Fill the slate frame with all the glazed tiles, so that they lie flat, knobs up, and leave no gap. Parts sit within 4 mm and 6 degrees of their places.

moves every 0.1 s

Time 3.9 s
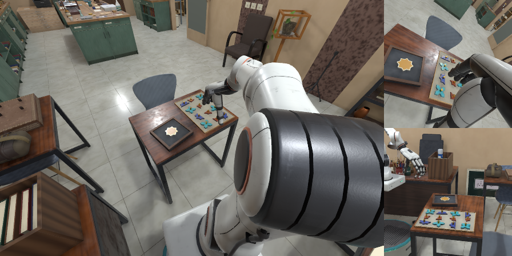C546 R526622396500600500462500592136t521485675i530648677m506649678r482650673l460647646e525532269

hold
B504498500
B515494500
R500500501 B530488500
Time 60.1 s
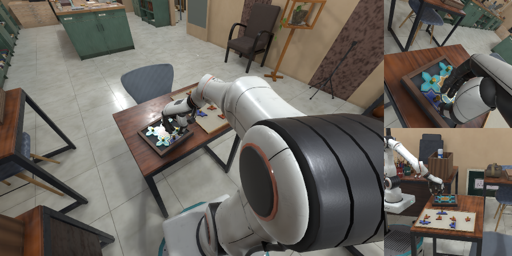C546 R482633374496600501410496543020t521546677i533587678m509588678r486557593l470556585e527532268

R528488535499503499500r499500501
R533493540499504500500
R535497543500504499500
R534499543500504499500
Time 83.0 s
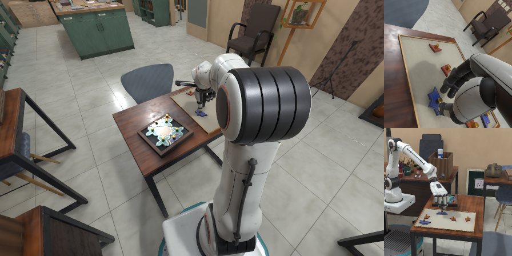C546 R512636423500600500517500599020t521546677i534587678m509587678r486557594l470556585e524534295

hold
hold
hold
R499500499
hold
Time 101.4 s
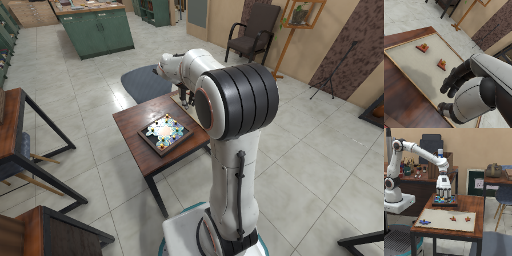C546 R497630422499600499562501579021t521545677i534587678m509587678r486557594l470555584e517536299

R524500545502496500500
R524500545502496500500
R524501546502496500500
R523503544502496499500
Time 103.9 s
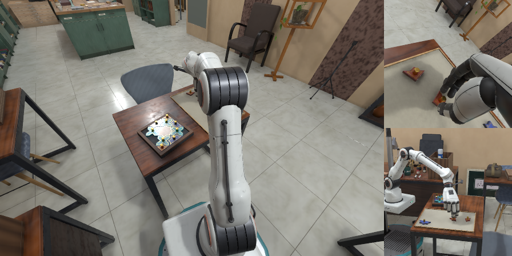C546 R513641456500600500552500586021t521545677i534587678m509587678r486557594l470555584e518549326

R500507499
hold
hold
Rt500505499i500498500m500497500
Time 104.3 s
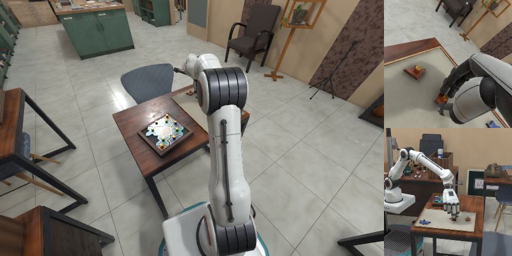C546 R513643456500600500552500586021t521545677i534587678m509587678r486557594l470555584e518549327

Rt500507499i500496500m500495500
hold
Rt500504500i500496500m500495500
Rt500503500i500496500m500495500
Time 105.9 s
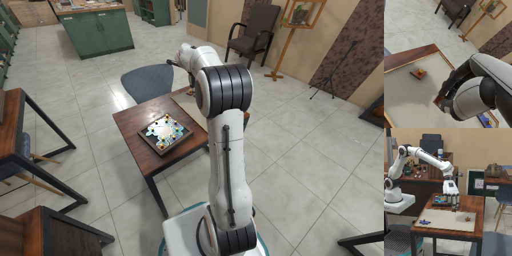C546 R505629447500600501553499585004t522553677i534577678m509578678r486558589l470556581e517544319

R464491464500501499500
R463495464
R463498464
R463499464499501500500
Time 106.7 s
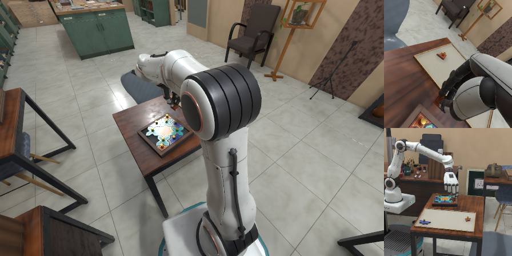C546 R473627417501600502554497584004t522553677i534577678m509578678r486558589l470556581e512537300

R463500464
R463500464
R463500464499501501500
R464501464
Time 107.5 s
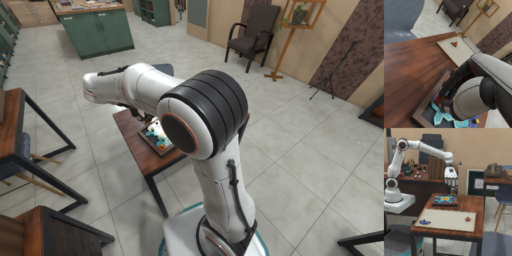C546 R442629386502600503556497583004t522553677i534577678m509578678r486558589l470556581e505536293

R482516481
R492519491
R499515497
R501507500
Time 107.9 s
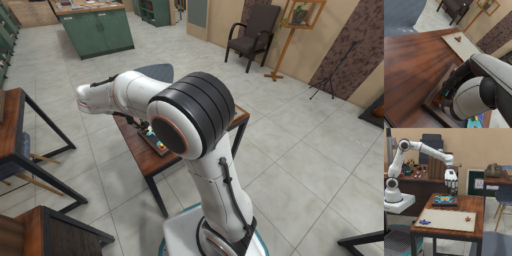C546 R439636383502600503557497582004t522553677i534577678m509578678r486558589l470556581e502537293

hold
hold
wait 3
R502499500
hold
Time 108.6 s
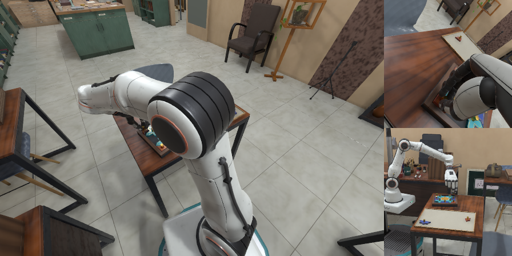C546 R439636383502600502557497582004t522553677i534577678m509578678r486558589l470556581e502537294

hold
hold
R501500501500498499500
R501501501500497497500
R501503501
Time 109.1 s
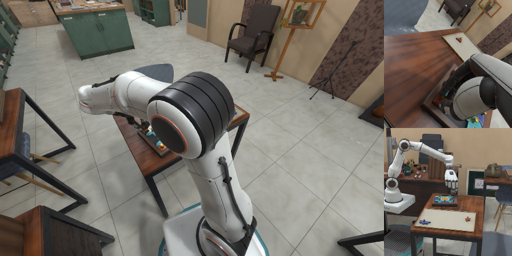C546 R439637383504600502555496584004t522553677i534577678m509578678r486558589l470556581e501538294

R501503500500499500500
R502505500
R502505500
R501504499
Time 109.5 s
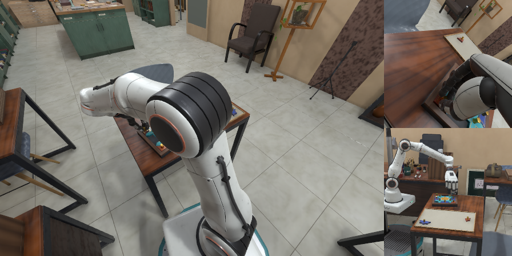C546 R439639383504600502554496584004t522553677i534577678m509578678r486558589l470556581e501538294

R501502499
hold
hold
R501499500
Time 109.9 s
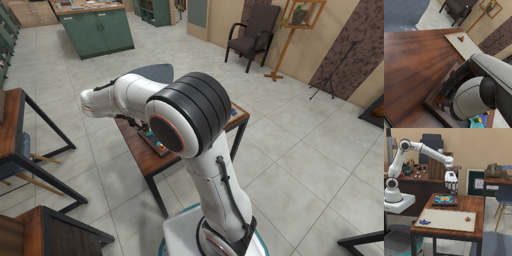C546 R439640383504600502554496584004t522553677i534577678m509578678r486558589l470556581e500538294

hold
Rt499502500r500500499
Rt500501500m500499500r500500499
Rt500499500i500501500m500501500r500500501
Ri500502500m500502500r500500501
Rt500498500i500503500m500503500
Rt500497500i500503500m500503500
Rt500494500i500507500m500507500l500500501
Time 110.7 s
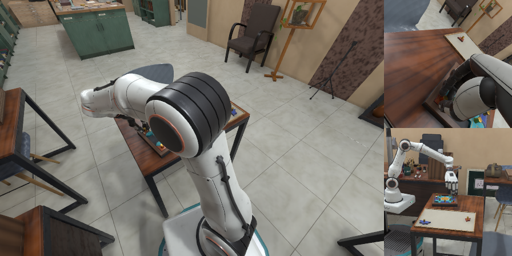C546 R439640383504600502554496584009t521550677i534580678m509581679r486558590l470556581e500538294

Ri500507500m500507499r500500502l500499502
Rt500497500r500500503l500500502
Rl500500502
R501498500r499500502l500500502
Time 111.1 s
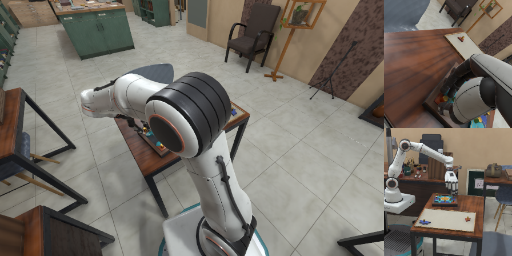C546 R439640383504600502554496584020t521545677i534587678m509588678r486558592l470556583e500538294

R501490500
R502482502
R510478513500501500500
R519481526499502500500
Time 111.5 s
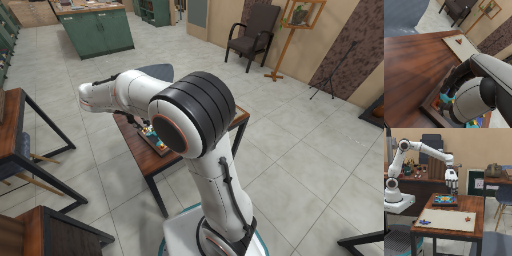C546 R441634386504600502554496584021t521545677i534587678m509588678r486557593l469556584e502537294

R526486538499502501500
R530492544500502501500
R531496546500502501500
R532498547501503500500
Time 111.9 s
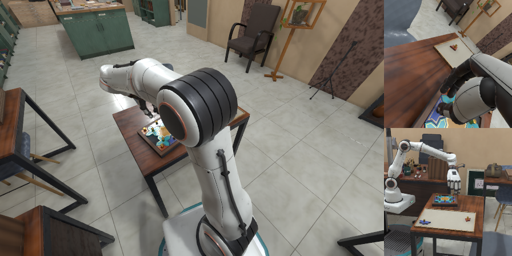C546 R452630404503600500557499582021t521545677i534587678m509588678r486557593l469556584e503539300

R531499546
R531500546501502500500
R531500546501502501500
R531499546501502501500
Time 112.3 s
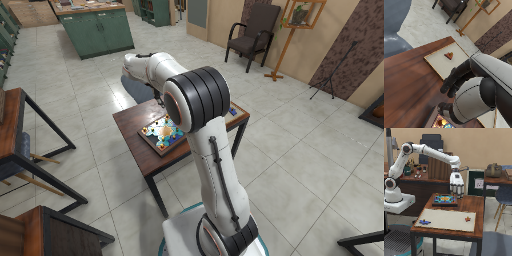C546 R465630424502600499560499580021t521545677i534587678m509588678r486557593l469556584e503543311

R531499545502502501500
R531499546502502500500
R531500547501502500500
R531500547501502501500
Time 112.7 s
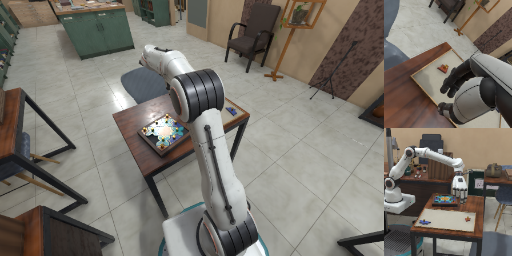C546 R478630445502600499562500579021t521545677i534587678m509588678r486557593l469556584e504550324

R531500545502503501500
R531501546
R528504543502502500500
R526507540501502500500
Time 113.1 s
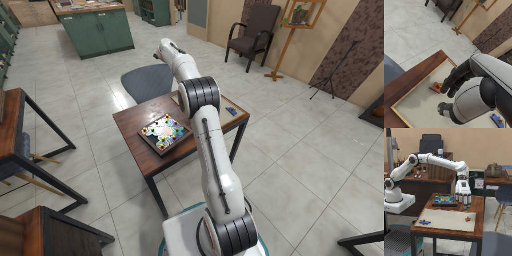C546 R491631464501600499565500576021t521545677i534587678m509588678r486557593l469556584e506562338

R519511531501502501500
R513513521
R506511510502501500500
R502506502
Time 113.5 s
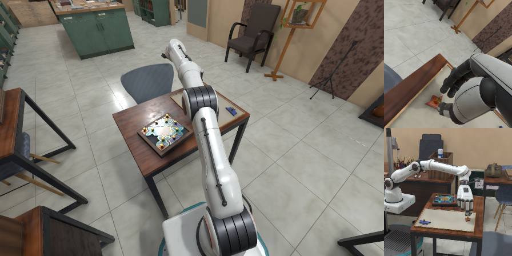C546 R497636474500600499566501575021t521545677i534587678m509588678r486557593l469556584e507573347

R499502499
R499500499
hold
hold
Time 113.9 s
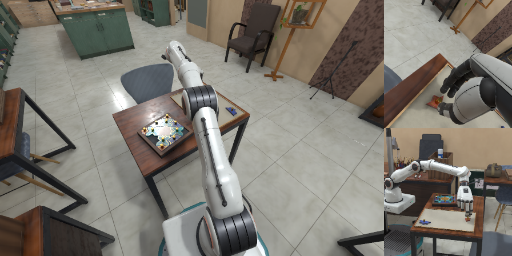C546 R497637474500600500566500575021t521545677i534587678m509588678r486557593l469556584e507573347

hold
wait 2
R499499499
hold
hold
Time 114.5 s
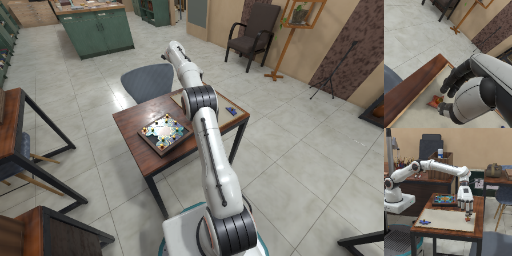C546 R497637474500600500566500575021t521545677i534587678m509588678r486557593l469556584e507573347

hold
R499505499
R498512500
R499515500
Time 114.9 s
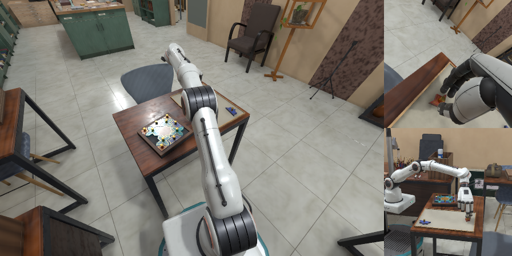C546 R496640475500600500566500575021t521545677i534587678m509588678r486557593l469556584e507573347

R500512500
R501506499
hold
hold
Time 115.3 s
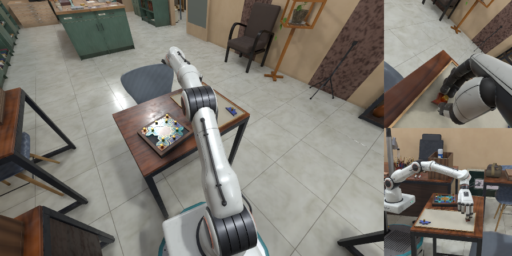C546 R496643475500600500566500575021t521545677i534587678m509588678r486557593l469556584e507573347

R500498499t500504500i500498500m499498500
Rt500506500i500496500m499495500
Rt500506500i500496500
Rt500505500i500496500m500495500
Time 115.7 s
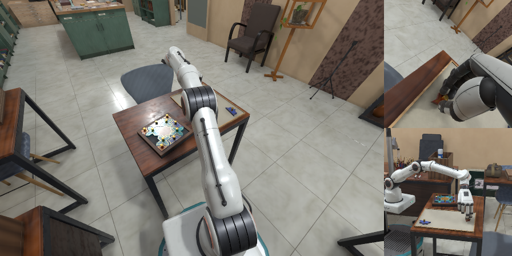C546 R496643475500600500566500575011t522551677i534583678m509583678r486557593l469556584e507573347

Rt500505500i500496500m500496500
Rt500505500i500496500m500496500
Rt500505500i500495500m500495500
Rt500500499i500495500m501500500
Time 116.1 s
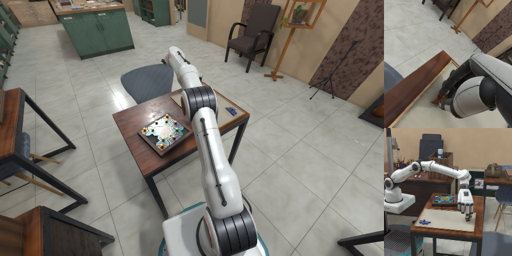C546 R496643475500600500566500575003t522555678i534578678m509580679r486557593l469556584e507573347

Ri500495500m500501500
Rt500505499i499499500m500498499
R500498499m500497499r500500498l501500498
R500490499500498500500t500506499i499501499r500500497l501500497
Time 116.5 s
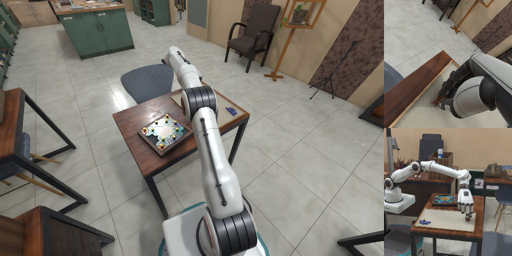C546 R496642475500600500566500575003t522555677i534578679m509580678r486557592l470556584e507573347

R501480497500495500500r500500496
R501471488501489500500i500499499l500500498
R499468477501484500500
R498474466501483500500
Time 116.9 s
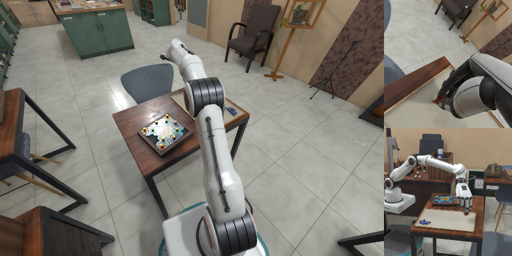C546 R496631468500600501551499586003t522555677i534578678m509580678r486557589l469556581e510562339

R497482458500483500500
R497491453500482500500
R497494450500481501500
R497497448499482501500
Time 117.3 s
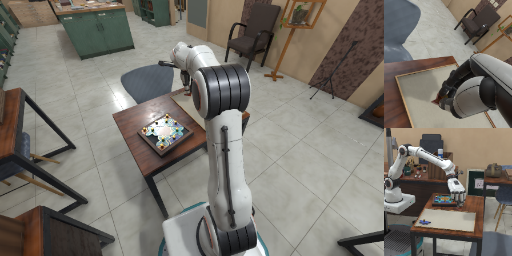C546 R494627448500600502526498597003t522555677i534578678m509580678r486557589l469556581e515544318

R498498448499481501500
R498499449499481501500
R498499449499481501500
R497499449499482501500
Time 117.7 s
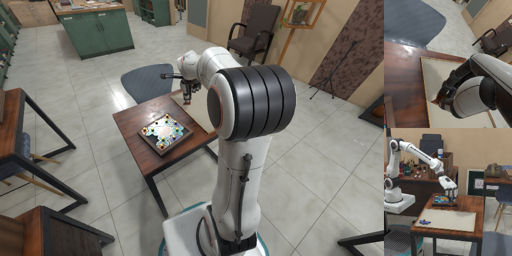C546 R493627426500600503497497600003t522555677i534578678m509580678r486557589l469556581e521535297

R497499450499482501500
R497499450499481500500
R497499449498480500500
R497500449498481501500
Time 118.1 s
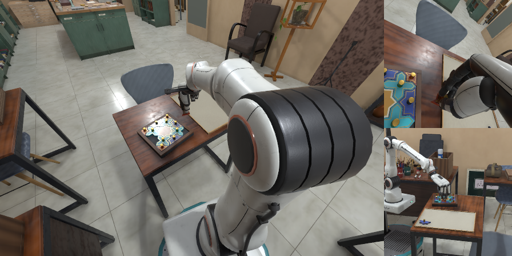C546 R492627404500600504470497595003t522555677i534578678m509580678r486557589l469556581e526532278

R497502450498481502500
R497505452498481501500
R497508457498481501500
R497514471498482501500
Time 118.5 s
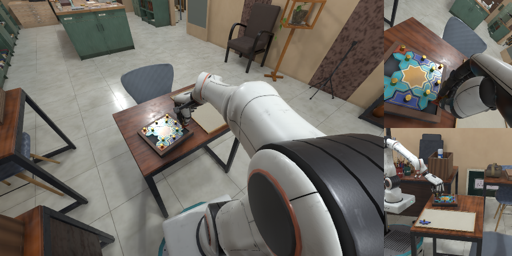C546 R491630385499600504444496583003t522555677i534578678m509580678r486557589l469556581e528533263

R499518487498485501500
R500515497498490501500
R500508500498495501500
R500503500
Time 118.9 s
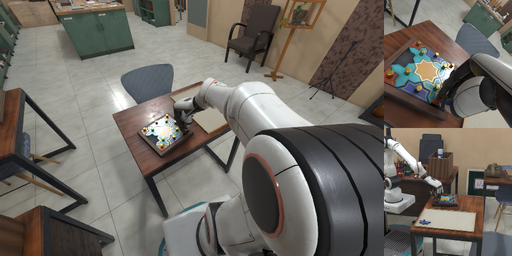C546 R491636383498600502434497575003t522555677i534578678m509580678r486557589l469556581e527532265

hold
R500499500
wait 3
R500500500
hold
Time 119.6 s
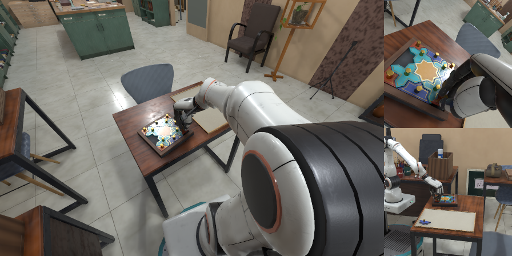C546 R491636383498600501435498576003t522555677i534578678m509580678r486557589l469556581e527532266

hold
R503501500500502498500
R505502500500505497500
R504502500
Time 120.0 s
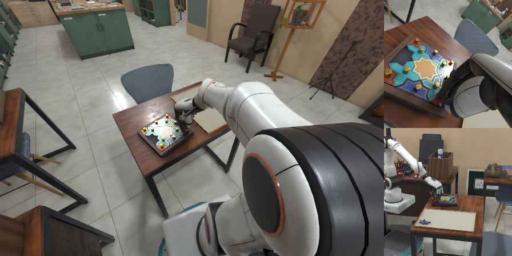C546 R492637383501600501438499578003t522555677i534578678m509580678r486557589l469556581e527532266

R501501500501501499500
R500502500
R499503499
R500505499
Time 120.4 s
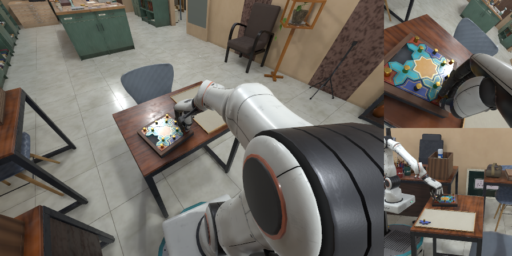C546 R492638383501600502438499578003t522555677i534578678m509580678r486557589l469556581e527532266

R501505500
R501504500
R501503500
hold
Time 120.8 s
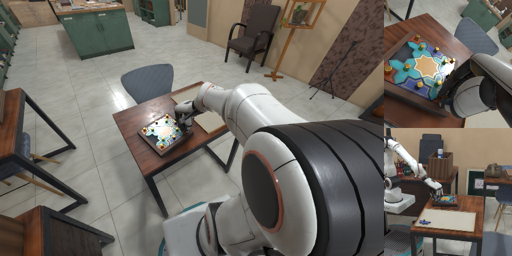C546 R492640383501600502438499578003t522555677i534578678m509580678r486557589l469556581e527532266

hold
Rt500503499l501500499
Rt500501500i500499500m500499500l500500499
Rt500499500i500501500m500501500l500500501
Rt500499500i500502500m500502500l500500501
Rt500498500i500503500m500502500
R500500500t500497500i500503500m500503500
Rt500493500i500506500m500506500r500500501
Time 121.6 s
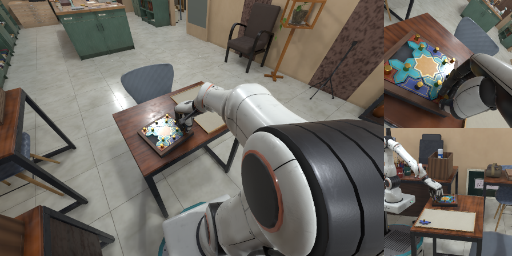C546 R492640383501600502438499578008t522553677i534581678m509583679r486557589l469556581e527532267

Rt500492500i500507500m500506500r500500503l501500502
Rt500494500i500505500m500503500
Rr500500503l501500502
Rl501500502
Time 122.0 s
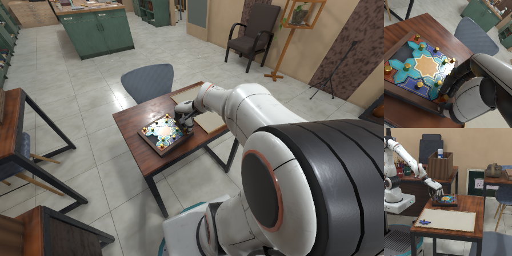C546 R492640383501600502438499578021t522545677i534587678m509588678r486557593l470556584e527532267

hold
R500498500r500500501
R500491500
R503483501
R514479508
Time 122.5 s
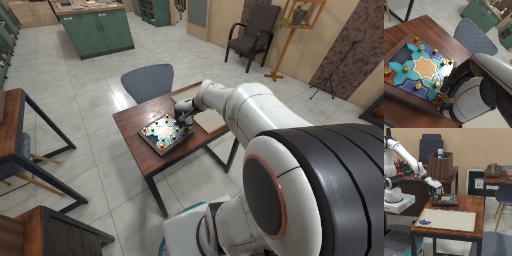C546 R492636383501600502438499578021t522545677i534587678m509588678r486557594l470556585e527532265

R526481516
R536487523
R543492528499500500500
R546497529
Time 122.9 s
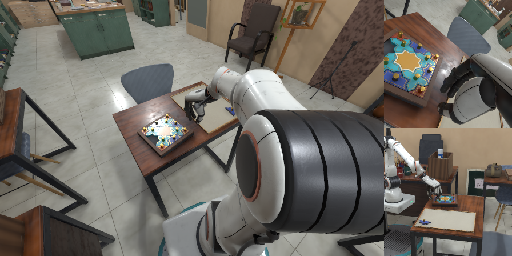C546 R506630393501600502438499578021t522545677i534587678m509588678r486557594l470556585e526532272

R546499529499501500500
R546500529
R545500529
R545500529
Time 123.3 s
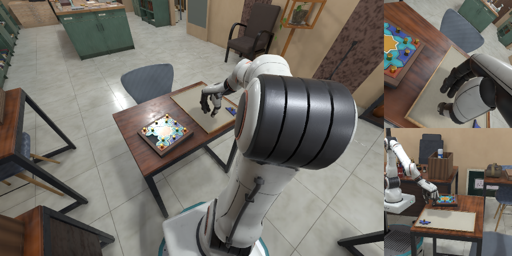C546 R526630406500600501438499579021t522545677i534587678m509588678r486557594l470556585e529533287

R545500529
R545501528
R546502528500501500500
R543504527
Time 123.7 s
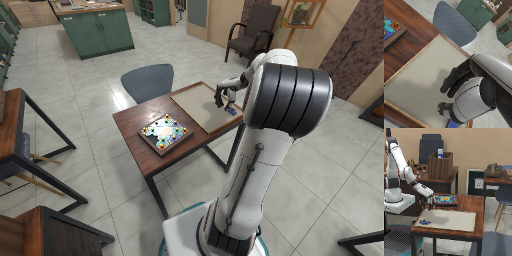C546 R546631418500600500438500579021t522545677i534587678m509588678r486557594l470556585e537537303

R539506524
R529510518
R519512512
R508510505
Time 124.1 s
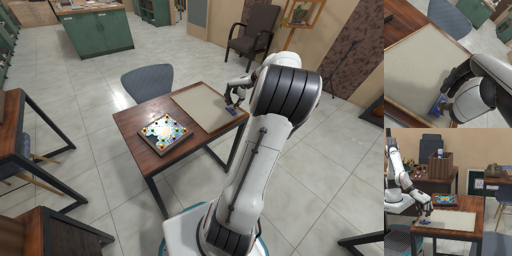C546 R559635427499600499439500579021t522545677i534587678m509588678r486557594l470556585e544543313

R502506501
hold
hold
hold
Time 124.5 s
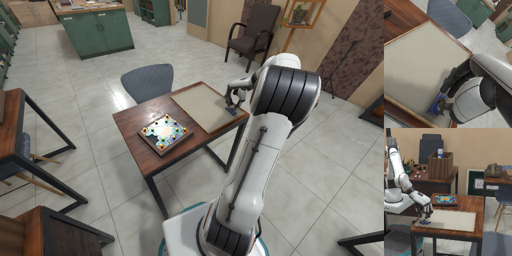C546 R560637428500600500439500579021t522545677i534587678m509588678r486557594l470556585e544543314

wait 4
R499499499
hold
hold
hold
R502500501
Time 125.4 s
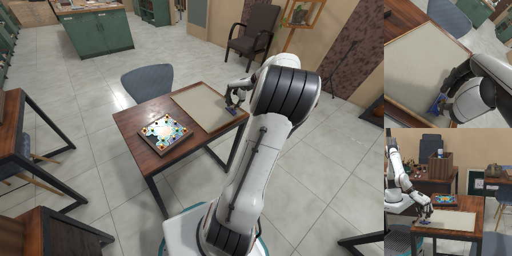C546 R559637428500600500439500579021t522545677i534587678m509588678r486557594l470556585e544543314

R504502502
R503507502
R500512500
R499513499
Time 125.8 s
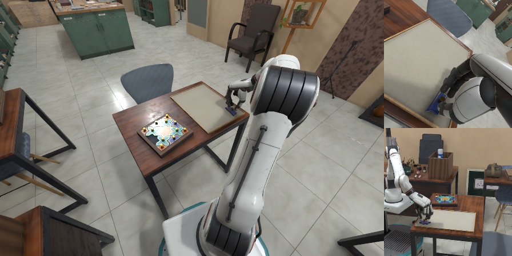C546 R561640429500600500439500579021t522545677i534587678m509588678r486557594l470556585e545544316

R499510499
hold
R500501499
hold
Rt500506499i500495500m500494499
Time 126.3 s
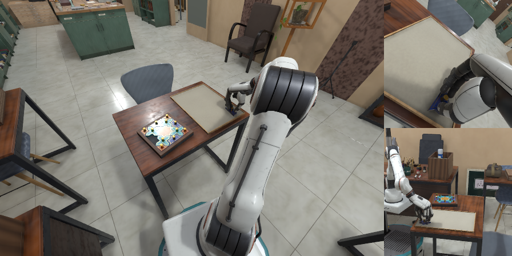C546 R560643428500600500439500579021t522545677i534587678m509588678r486557594l470556585e545545316

hold
Rt500506500i500495500m500494500
Rt500504500i500495500m500495500
Rt499503500i500495500m500495500
